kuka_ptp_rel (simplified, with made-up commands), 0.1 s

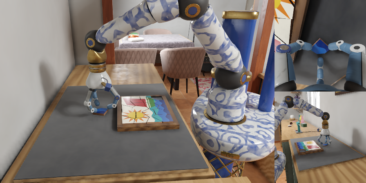R joints 29 37 -48 93 30 63 -18, 288 -431 29, 0 0 -100, 38 -92 0, 48, tips 0 -32 133, 28 16 133, -27 16 133. Torso joints 468. Base. Camera 941 0 407, -85 -37 -37, -39 92 0

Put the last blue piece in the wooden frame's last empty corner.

PTP_REL {A1 0.09, A2 0.18, A3 0.14, A4 0.08, A5 0.14, A6 -0.24, A7 -0.08}
GRIP(48.1)
